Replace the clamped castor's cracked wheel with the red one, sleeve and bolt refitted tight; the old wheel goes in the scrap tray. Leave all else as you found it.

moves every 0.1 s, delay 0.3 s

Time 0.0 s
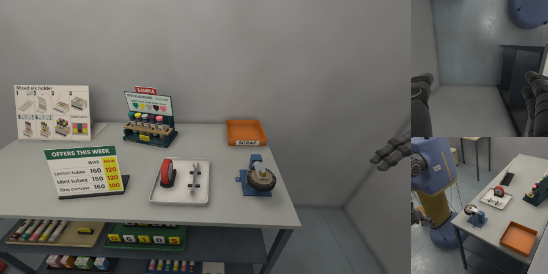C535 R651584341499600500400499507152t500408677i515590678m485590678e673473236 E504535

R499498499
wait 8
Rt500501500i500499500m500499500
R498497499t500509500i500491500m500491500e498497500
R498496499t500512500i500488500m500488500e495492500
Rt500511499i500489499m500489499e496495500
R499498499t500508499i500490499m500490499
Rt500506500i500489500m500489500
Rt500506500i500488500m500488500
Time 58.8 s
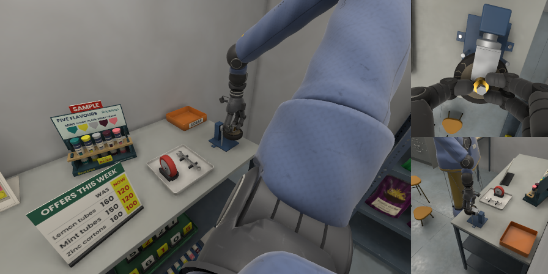C534 R536612438500600500563500578015t500480659i515518660m485517660e589461362 E438534

Rt500505497i500495498m500497497
hold
Rt500504498i500495498m500496498
Rt500504499
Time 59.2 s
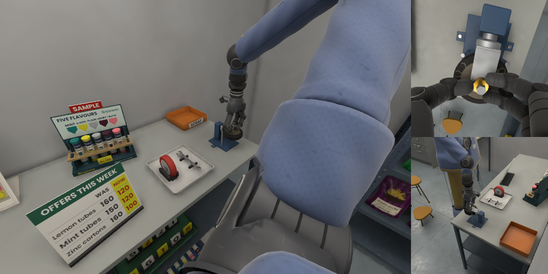C534 R536612438500600500563500578014t500480658i515517660m485515660e589461362 E438534

Ri500494498
Rt500505498m500495498
Rt500504498m500496498
R500496498i500494497m500495498
R500493498t500505498i500493497
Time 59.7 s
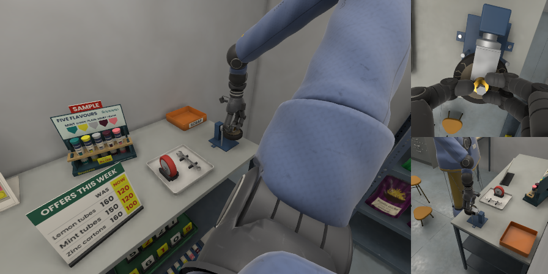C534 R536612438500600500563500578013t500481658i515517660m485515660e589461362 E438534

R500488498t500506497i500492496m500494497
R500483498
R500477498e502496493
R500473498e502494491
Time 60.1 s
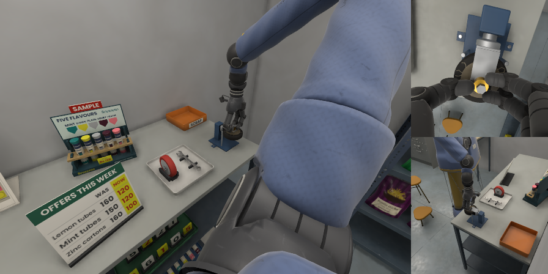C534 R536611437500600500563500578013t500481658i515517660m485515660e589460361 E438534

R500471499t500505498i500493497m500495498
R501472499t500503499i500494497m500496498
R500478499
R500483499t500504498
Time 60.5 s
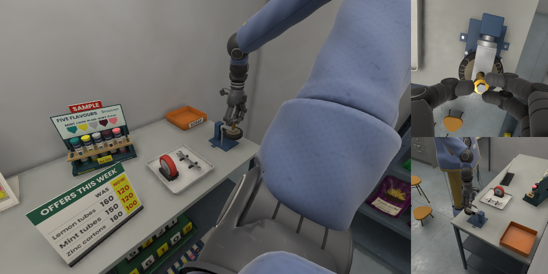C534 R536601437500600500563500578012t500481658i515517660m485515660e589457357 E438534

R500491499t500505498i500493496m500496498
Rm500495498
Ri500492496
R501498499
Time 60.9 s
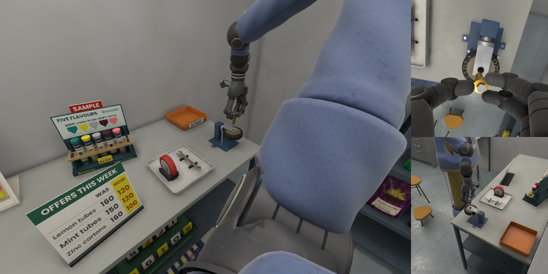C534 R536593437500600500563500578012t500481658i515517660m485515660e588452352 E438534

hold
hold
R495498494501510500500
R488498490501521500500e516518509
R482498487501531499500e522526515
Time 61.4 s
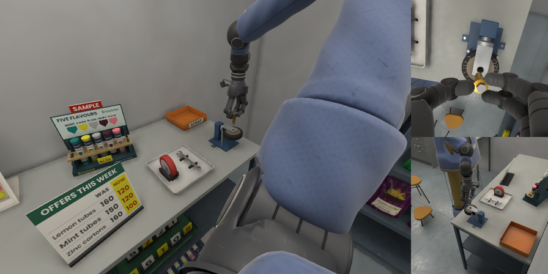C534 R536593438500600500563500578012t500481658i515517660m485514660e588452352 E438534

R479499485500537499500e523532519
R477499484500540499500e519534522
R476499483500541499500e510527521
R476498483500542498500
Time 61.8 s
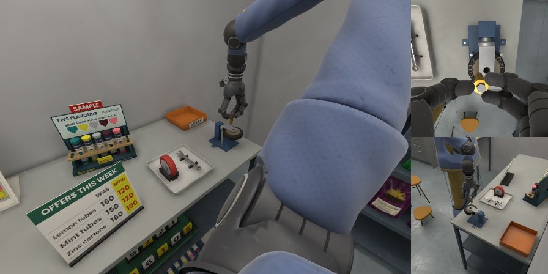C534 R531593435501600501582499557012t500481658i515517660m485514660e594457354 E438534

R476498483499542498500
R476499483499542499500
R478504484499541499500e491508515
R480509485499537499500e491509516
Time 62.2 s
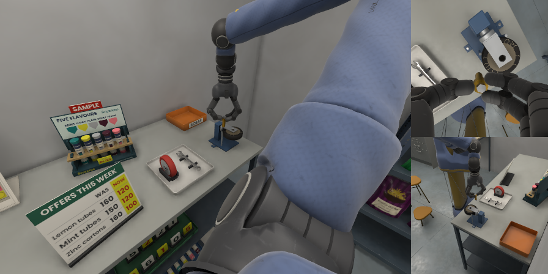C534 R521593428503600500600497499012t500481658i515517660m485514660e598468361 E438534

R484517488499529500500e496517519
R489526491499520500500
R495535495500511500500
R499541497
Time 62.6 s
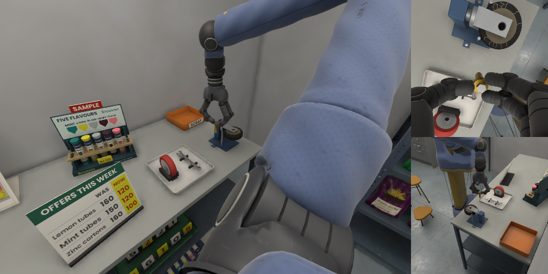C534 R512595422504600496582495443012t500481658i515517660m485514660e596471368 E438534

R500543498
R500542498
R500535498
R500525498
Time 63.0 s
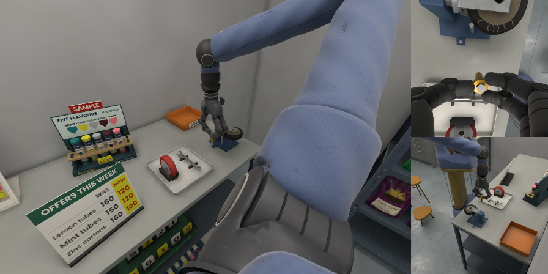C534 R509611419503600495569494428012t500481658i515517660m485514660e595481376 E438534

R501513499
hold
hold
hold
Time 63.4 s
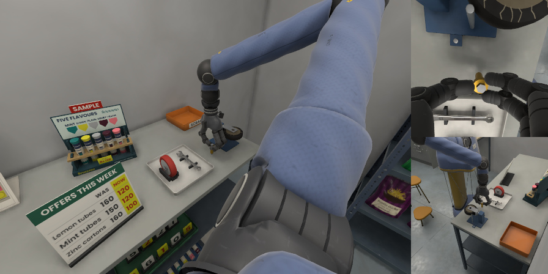C534 R508627419503600495569494428012t500481658i515517660m485514660e594490382 E438534

R500498499500501500500i500492495
hold
R500500499
R500501498499500500500
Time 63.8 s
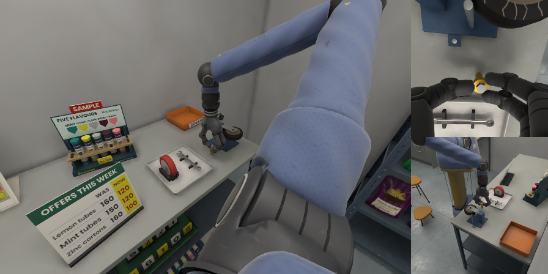C534 R509628419503600495569495428012t500481658i515517660m485514660e594490383 E438534

R500502498
R500503499
R500503499
R500503499
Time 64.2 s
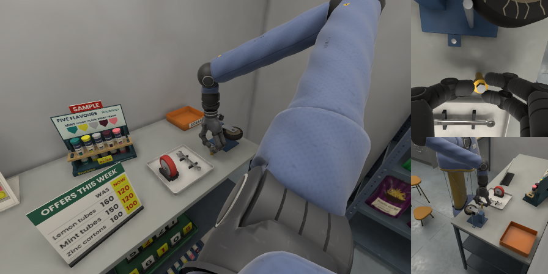C534 R509629419503600494569494428012t500481658i515517660m485514660e594491384 E438534

R500503499
R500503498
R500498499
hold
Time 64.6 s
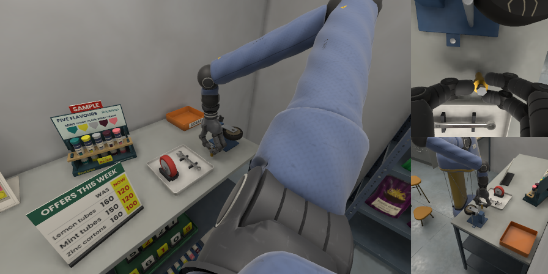C534 R508631419503600494569494428012t500481658i515517660m485514660e593492385 E438534

R500498499
hold
hold
hold
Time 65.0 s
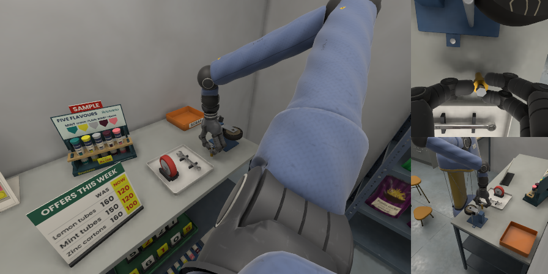C534 R508631420503600494569494428012t500481658i515516660m485514660e593492385 E438534

Rt500504499i500494497m500497499
Rt500501500i500498499m500499500
Rt500499500i500501500m500501500
Rt500498500i500502500m500502500
R500499498t500497500i500503500m500504500
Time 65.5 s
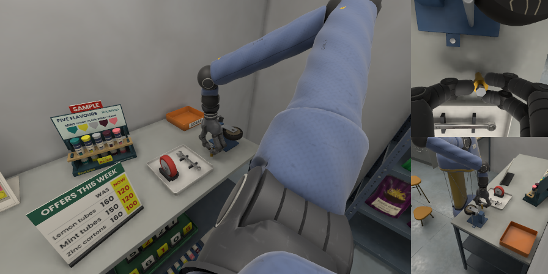C534 R508631419503600494569494428012t500481658i515517660m485514660e593492385 E438534

Rt500496500i500504500m500504500
Rt500494500i500507500m500509500
Rt500496500i500505500
Rt500498500
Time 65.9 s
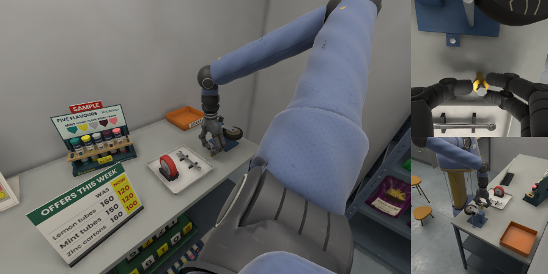C534 R508631419503600494569494428017t500478658i515519660m485516660e593492385 E438534

hold
R500497499
R500493499
R500488499
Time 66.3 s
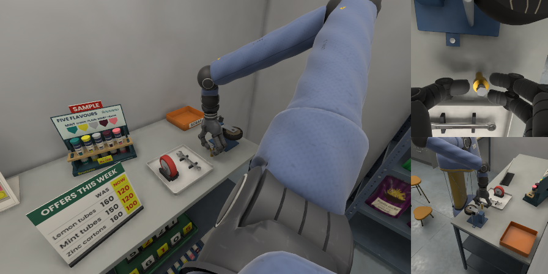C534 R508631419503600494569494428029t500473658i515525660m485524661e593492385 E438534

R500480498
R501474498t500497500i500503500m500503500
R501469499t500490502i500512503m500511503
R500467499t500487509i500520515m500519515
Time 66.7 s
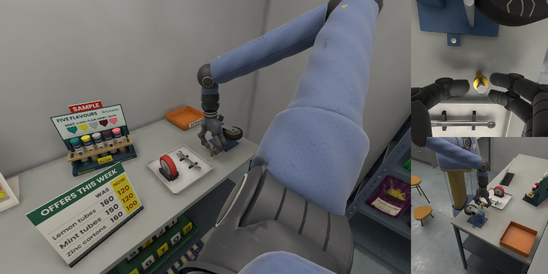C534 R508629419503600494569494428029t500473658i515525660m485525661e594491384 E438534

R500465499t500476517i500523516m500522516
R501466499500501500500t500475515i500525512m500525512
R503469501500505500500t500475508i500524505m500524504
R506475503500510500500t500484502m500517501
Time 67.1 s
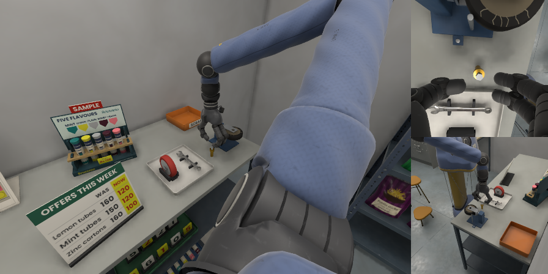C534 R508617419503600494569494428049t500465662i515536666m485536666e595485379 E438534

R510481506500515500500
R513487508501520499500t500496499
R516494509501526499500
R518498511502530500500
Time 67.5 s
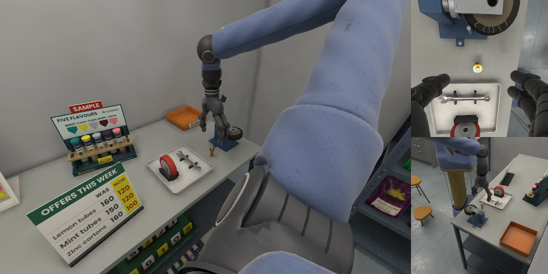C534 R510604420502600494563494423108t500435677i515566679m485565678e597479373 E438534

R519499512502531500500
R520500511502531499500
R520500511502532499500
R520500512502532499500
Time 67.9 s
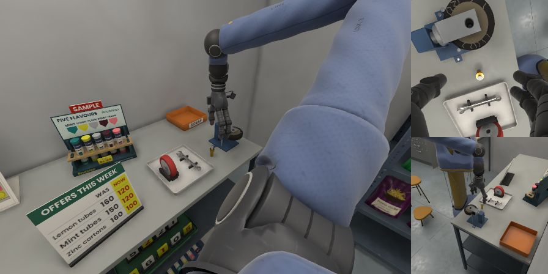C534 R516601425501600495530495405115t500431676i515568678m485568678e602479370 E438534

R520500512502532499500
R520500512502532499500
R519499512502531499500
R518499511502530499500
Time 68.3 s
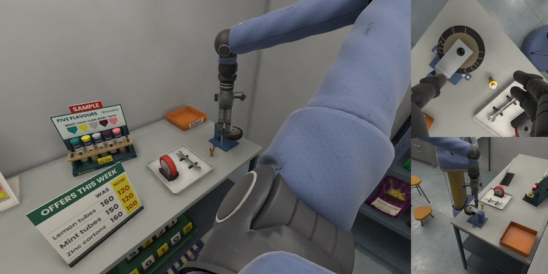C534 R525602431499600497483497402115t500431676i515568678m485568678e607482367 E438534

R515500509502525500500
R511499506501517500500
R506499502501508499500
hold
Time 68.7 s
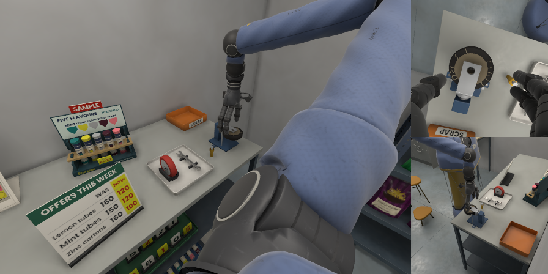C534 R533602436499600499440499420115t500431676i515568678m485568678e611485365 E438534

R499498499500500500500
hold
hold
R500504498
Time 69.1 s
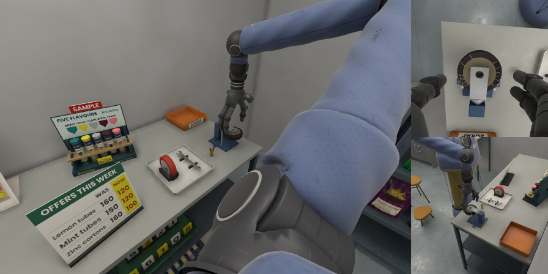C534 R536603438500600500427500431115t500431676i515568678m485568678e612485365 E438534

R500510498
R500516498
R501520498
R501519498
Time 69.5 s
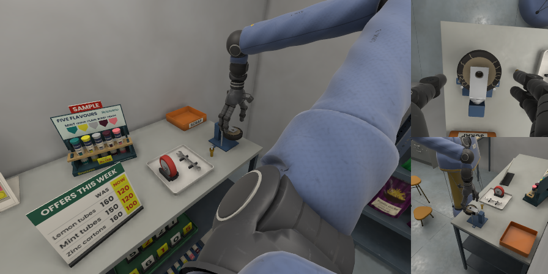C534 R536603438500600500428500431115t500431676i515568678m485568678e612486365 E438534

R500515498
R500510498
R500506499
R500503499
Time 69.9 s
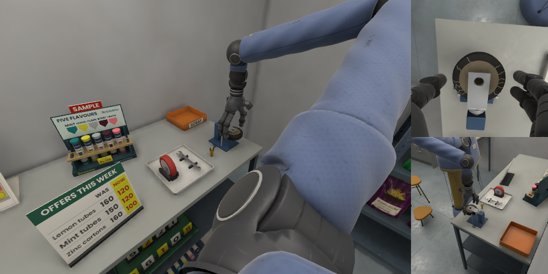C534 R536612438500600500428500431115t500431676i515568678m485568678e612489367 E438534

hold
hold
Rt500507500i500497499m500496500
Ri500496499m500495500
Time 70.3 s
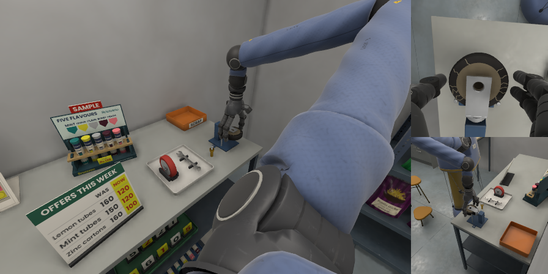C534 R536615438500600500428500431115t500431676i515568678m485568678e612491368 E438534

Ri500496500m500495500
Rt500501500i500494500m500495500
Ri500494500m500495500
Rt500501500i500495500m500495500
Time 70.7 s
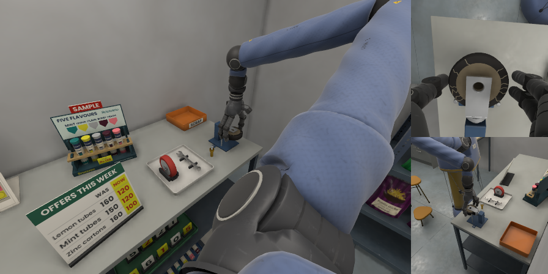C534 R536616438500600500428500431106t500437676i515565678m485564678e612491368 E438534

Rt500503500i500494500m500495500
Rt500504500i500494500m500495500
Rt500499500i500495500m500495500
Ri500499500m500495500
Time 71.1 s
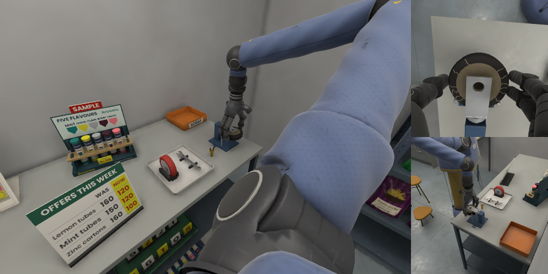C534 R536616438500600500428500431099t500437676i515559678m485559678e612491368 E438534

Rt500509500i500494500m500494500
Rt500520500i500487500m500489500
Rt500527498i500481499m500483499
hold
Rt500526498i500479498m500480498
hold
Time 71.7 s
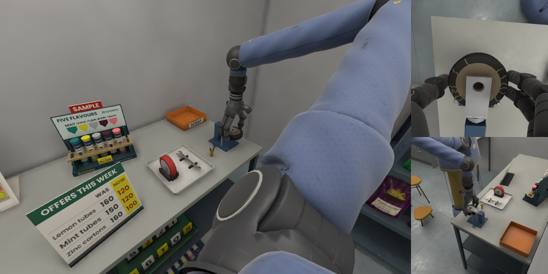C534 R536616438500600500428500431093t500439676i515555678m485555678e612491368 E438534

hold
R503498495
R507498492
R511498488
R514498484
R516498482
